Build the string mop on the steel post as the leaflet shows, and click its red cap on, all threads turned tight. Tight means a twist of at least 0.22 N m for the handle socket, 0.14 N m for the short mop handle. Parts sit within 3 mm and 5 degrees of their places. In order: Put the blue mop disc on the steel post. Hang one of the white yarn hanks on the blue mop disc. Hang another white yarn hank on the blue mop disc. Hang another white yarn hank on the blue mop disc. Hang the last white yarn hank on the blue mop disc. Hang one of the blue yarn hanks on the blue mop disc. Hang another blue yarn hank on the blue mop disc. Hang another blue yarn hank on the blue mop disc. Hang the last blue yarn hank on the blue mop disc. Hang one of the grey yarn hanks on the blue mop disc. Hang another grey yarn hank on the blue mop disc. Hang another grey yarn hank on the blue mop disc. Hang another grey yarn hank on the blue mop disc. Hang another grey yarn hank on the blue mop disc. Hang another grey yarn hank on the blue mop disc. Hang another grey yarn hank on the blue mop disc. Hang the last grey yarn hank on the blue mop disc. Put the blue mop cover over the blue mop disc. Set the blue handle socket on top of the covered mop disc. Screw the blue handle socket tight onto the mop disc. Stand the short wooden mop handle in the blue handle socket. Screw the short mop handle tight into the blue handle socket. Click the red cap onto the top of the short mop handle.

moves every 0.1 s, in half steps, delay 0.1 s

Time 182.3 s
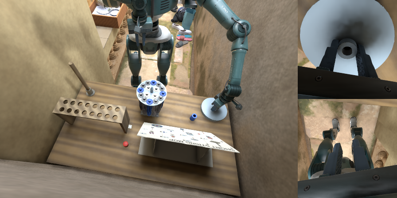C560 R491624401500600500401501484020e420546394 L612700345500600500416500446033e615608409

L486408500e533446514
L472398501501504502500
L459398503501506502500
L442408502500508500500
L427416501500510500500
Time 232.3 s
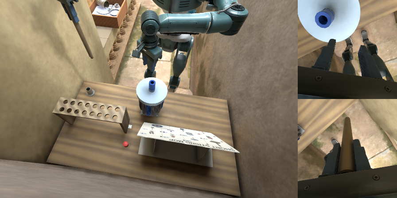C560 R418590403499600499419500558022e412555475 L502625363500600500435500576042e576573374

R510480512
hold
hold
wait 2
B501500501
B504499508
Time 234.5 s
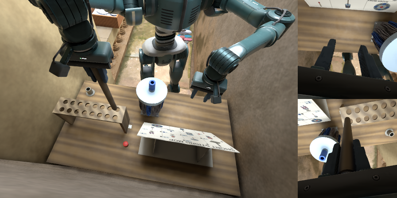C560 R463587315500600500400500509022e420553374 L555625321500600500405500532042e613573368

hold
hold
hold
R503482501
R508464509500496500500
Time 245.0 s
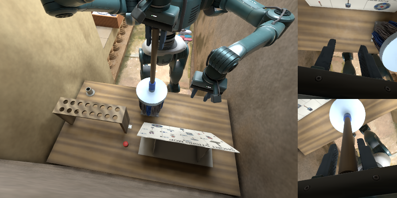C560 R507582349500600499405500532036e436551360 L555625321500600500405500532042e613573368

R500500500500388500500e499496503
R500502500501388502500e502500499
R500500500500412500500
R500500500500454500500
hold
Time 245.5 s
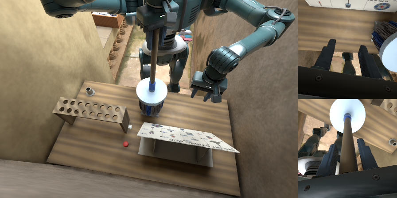C560 R507582349500600499414500450036e436551359 L555625321500600500405500532042e613573368

hold
R500500500500502500464
hold
hold
hold
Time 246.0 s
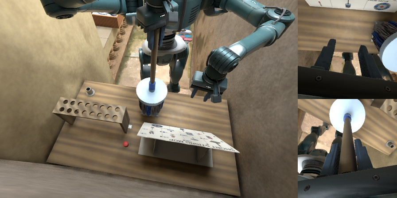C560 R507582349500600498417499445023e436551359 L555625321500600500405500532042e613573368

hold
hold
R500500500500524500500
R500500500500568500500e498484511
R500502500500602500500
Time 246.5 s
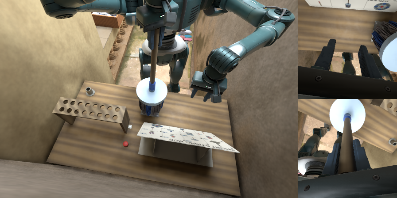C560 R507582349500600499413500450022e436551359 L555625321500600500405500532042e613573368

R500502500500614500500
R500502500500616500500e498478515
R500502500500616500500
R501502502500616500500
R501502502500614500500e497476518
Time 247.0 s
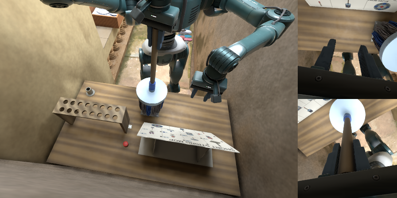C560 R507582349500600499415501553022e435545363 L555625321500600500405500532042e613573368

R500502500499616498500
R500502500499616498500
R502502499499614498500e499478517
R502502499499614498500
R502502499499616498500e501474521
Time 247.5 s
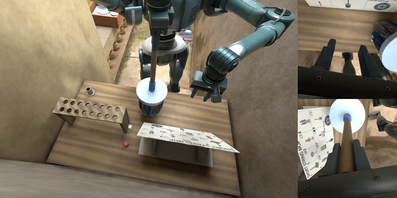C560 R507582349500600499503501600022e435540368 L555625321500600500405500532042e613573368

R502502499499616498500
R502502499499616498500e503474524
R500502500499616498500
R500502500499616498500
R502502499499614498500
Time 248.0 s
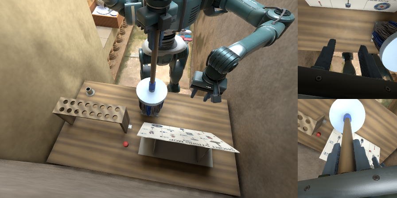C560 R507582349500600499588500548022e436533373 L555625321500600500405500532042e613573368

R502502499500614500500e503484512
R502502499500616500500e500496504
R500502500498616501500e499498503
R500502500500616500500e498502501
R500502500500616500500e497504495
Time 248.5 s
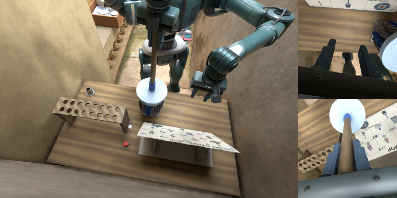C560 R507583349500600499586499449022e437530376 L555625321500600500405500532042e613573368

R500502500500616500500
R500502500500616500500
R500502500500616500500
R500502500500590500500
R500502500500546500500
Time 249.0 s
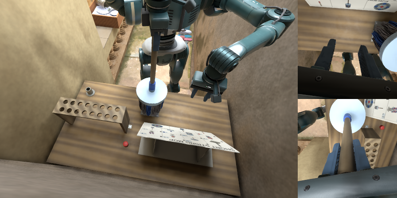C560 R507583349500600499501499400022e437527378 L555625321500600500405500532042e613573368

hold
hold
hold
R500502500500500500514
hold
hold
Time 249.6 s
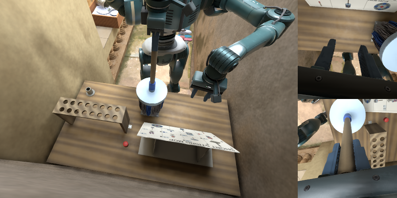C560 R507583349500600499489499401025e438526380 L555625321500600500405500532042e613573368

hold
R500498500500474500500
R500498500500430500500
R499500498500398500500
R499502498500388500500
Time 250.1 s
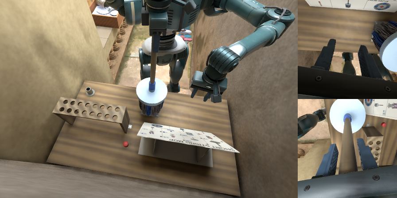C560 R507583349500600499511499401036e437528378 L555625321500600500405500532042e613573368

R500500500500386500500
R500500500500386500500e496524479
R500500500500386500500
R500500500500386500500
R500500500500386500500
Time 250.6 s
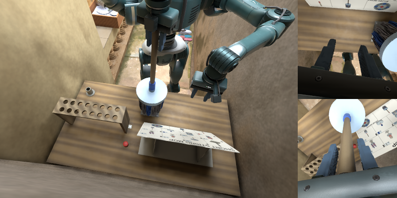C560 R507583349500600499590499457036e435535372 L555625321500600500405500532042e613573368

R500500500500386500500e501522483
R500500500500386500500
R500500500500386500500
R500502500500386500500e501520483
R500502500500384500500
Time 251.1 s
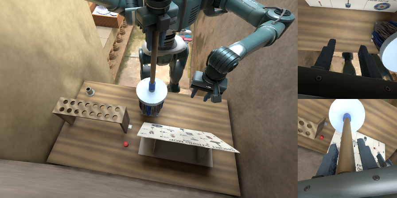C560 R507583349500600499583500555036e435542366 L555625321500600500405500532042e613573368

R500500500500384500500
R500500500500386500500e502522485
R499500498500386500500
R500500500500386500500
R500500500500386500500e503520486
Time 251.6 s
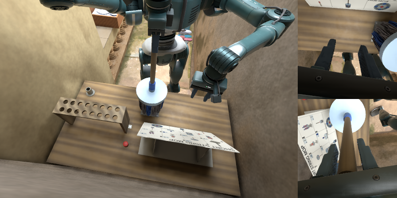C560 R507583349501600499505501600036e435547362 L555625321500600500405500532042e613573368

R500500500500386500500
R500500500501386502500e505508492
R500500500501386502500e503500498
R500500500500386500500e501496502
R501500502500386500500e498498501
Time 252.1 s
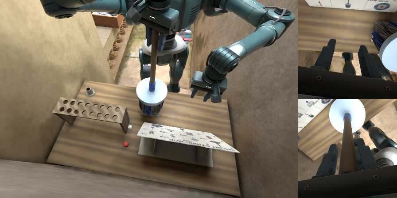C560 R507583348500600499412501547036e436551359 L555625321500600500405500532042e613573368

R500500500500386500500e501504497
R500500500500386500500e500500500
R500500500500384500500e502502499
R500500500500384500500
R500500500501410502500
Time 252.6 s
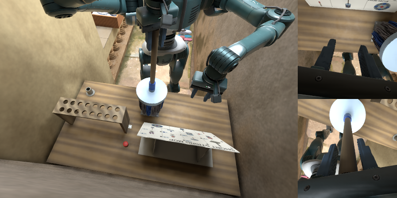C560 R507583349501600499414500449036e436551359 L555625321500600500405500532042e613573368

R499500498500454500500
R500500500500488500500
hold
R500500500500502500464
hold
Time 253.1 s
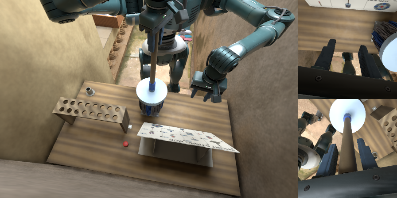C560 R507583349500600499442499419036e436554358 L555625321500600500405500532042e613573368

hold
hold
hold
hold
R500500500500524500500
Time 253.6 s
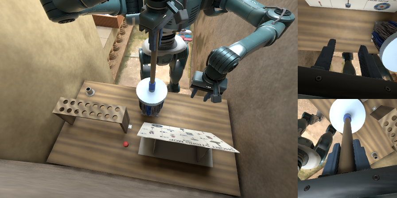C560 R507583348501600499441499419023e436554358 L555625321500600500405500532042e613573368

R500502500500568500500e498482511
R500502500500602500500
R501502502500612500500
R500502500500614500500e497478514
R500502500500614500500
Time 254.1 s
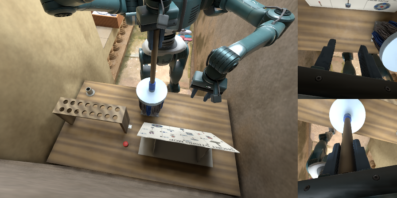C560 R507583349500600498403500478022e436550360 L555625321500600500405500532042e613573368

R500502500500616500500
R501502502500614500500e497476518
R500502500500614500500
R500502500500614500500
R500502500499616498500e498480515
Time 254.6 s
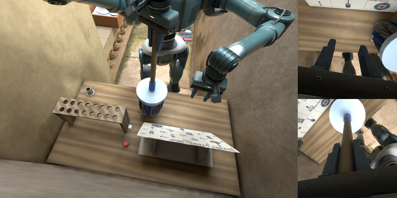C560 R507583349500600499431501572022e435544364 L555625321500600500405500532042e613573368

R500502500499616498500
R500502500499614498500e499476520
R502502499499614498500
R502502499499614498500
R502502499499614498500e504474521
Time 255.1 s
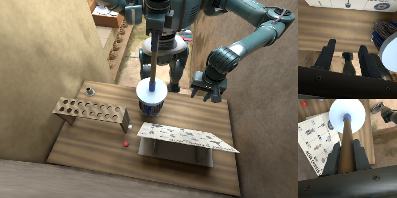C560 R507583349500600499517501599022e435538369 L555625321500600500405500532042e613573368

R502502499499614498500
R502502499499614498500
R502502499499616498500e506474525
R502502499499616498500
R500502500498614501500e503488512
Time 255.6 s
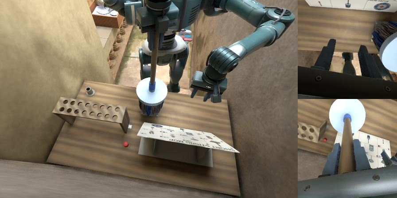C560 R507583349500600499596500527022e436532374 L555625321500600500405500532042e613573368

R500502500498614501500e499502498
R499502498500614500500
R499502498500614500500e500500500
R500502500498614501500e498508494
R500502500498614501500
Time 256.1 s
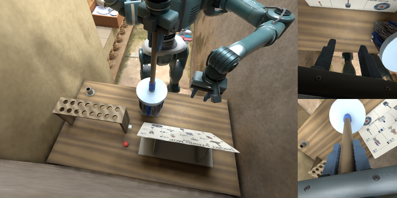C560 R507584349500600499573499432022e437530376 L555625321500600500405500532042e613573368

R499502498500616500500
R500502500500616500500
R500502500500590500500
R500502500500546500500
hold
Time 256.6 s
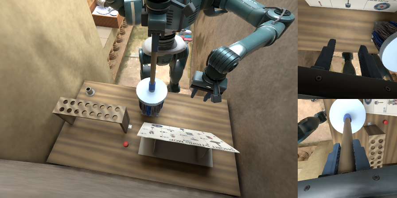C560 R507584349500600499495499400022e438527379 L555625321500600500405500532042e613573368

hold
hold
R500502500500498500514
hold
hold
hold
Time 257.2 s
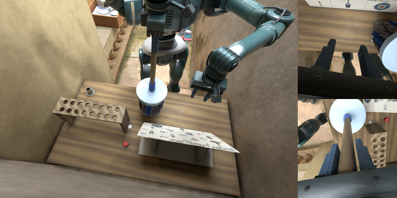C560 R507584349500600499489499401035e438527379 L555625321500600500405500532042e613573368

R501500502500478500500
R500500500500436500500
R500500500500406500500
R499500498500396500500
R500500500500394500500
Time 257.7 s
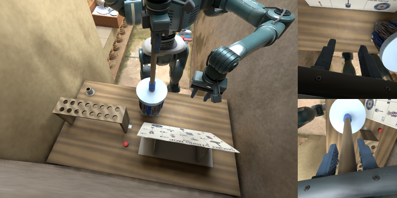C560 R507584349500600499518499402036e436530376 L555625321500600500405500532042e613573368

R500500500500394500500e496520479
R500500500500394500500
R500500500500394500500
R500500500500394500500
R500500500500394500500e499520484
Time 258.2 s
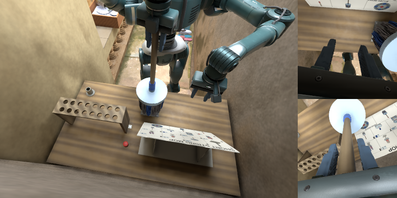C560 R507584349500600499594499466036e435536370 L555625321500600500405500532042e613573368

R500500500500396500500
R500500500500394500500
R500500500500394500500e500520486
R499500498500394500500
R500500500500394500500
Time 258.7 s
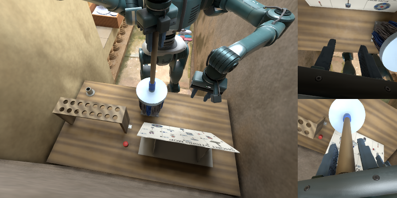C560 R507584349500600499582500557036e435542366 L555625321500600500405500532042e613573368

R500502500500394500500
R500502500500394500500e501518487
R500500500500394500500
R500500500500394500500
R500500500501396502500e504516488
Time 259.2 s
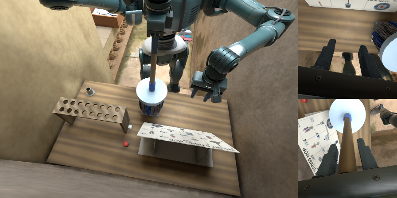C560 R507584349501600499501501600036e435547362 L555625321500600500405500532042e613573368

R500500500501394502500
R500500500500394500500
R500500500500418500500
R500500500500458500500
hold
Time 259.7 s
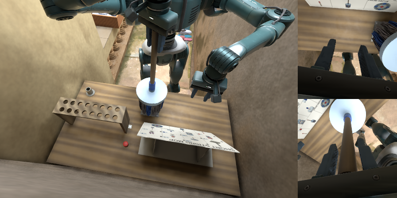C560 R507584349500600499423501563036e436553359 L555625321500600500405500532042e613573368

hold
R500500500500500500464
hold
hold
hold
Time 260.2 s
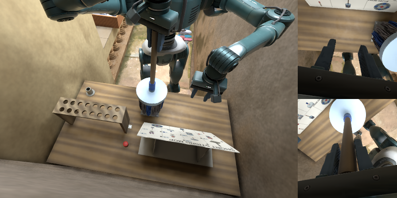C560 R507584349500600499419501559023e436553359 L555625321500600500405500532042e613573368

hold
hold
R500500500500522500500e497490507
R500500500500560500500
R500500500500590500500
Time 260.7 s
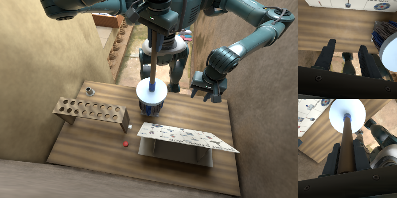C560 R507584349500600499426501567022e436552359 L555625321500600500405500532042e613573368

R500500500500600500500
R500500500500600500500e495478515
R500500500500600500500
R500500500499600498500
R500500500499600498500
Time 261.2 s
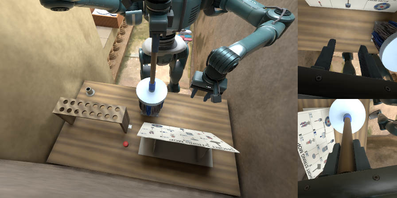C560 R507584349500600499506501600022e435547362 L555625321500600500405500532042e613573368

R502500499500600500500e498478515
R503500501500600500500
R501500502499600498500
R500500500499600498500
R500500500499600498500e499478517
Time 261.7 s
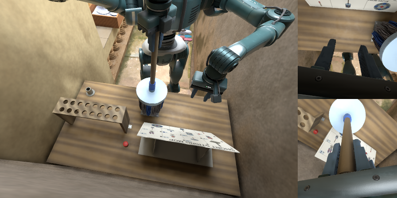C560 R507584349500600499582501558022e435543366 L555625321500600500405500532042e613573368

R502500499500600500500
R502500499500592500500
R500500500500578500500
R500500500498566501500
R500500500500564500500e503484515
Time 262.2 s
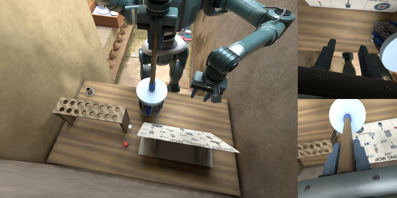C560 R507584348500600499599500488023e435538369 L555625321500600500405500532042e613573368

R500500500500562500500
R500500500500564500500
R500500500500550500500
R500500500500526500500
hold
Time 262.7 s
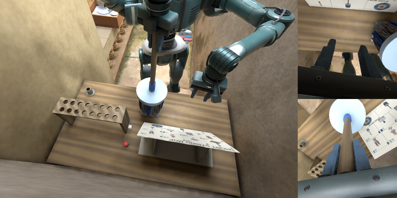C560 R507584349500600499579499438023e435535372 L555625321500600500405500532042e613573368

hold
R500500500500490500500
R500500500500482500500
R500500500500486500500
R500500500500494500500
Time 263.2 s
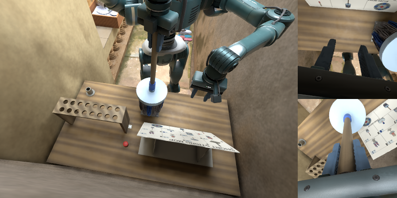C560 R507584349500600499583499444022e435535372 L555625321500600500405500532042e613573368

hold
hold
R500500500500500500514
hold
hold
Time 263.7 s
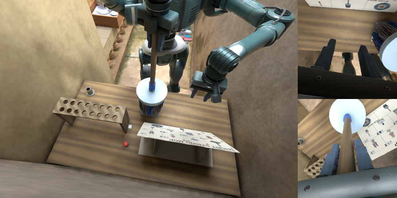C560 R507584349500600499583499445028e435535372 L555625321500600500405500532042e613573368

hold
R500490500
R500470500
R500444500
R501418502e514470517
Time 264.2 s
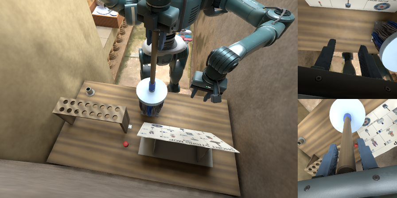C560 R507580349500600499583499445036e436535372 L555625321500600500405500532042e613573368

R500408500500498500500
R499410498
R494438490500492500512
R487476480500486500500
R481520467500480500500
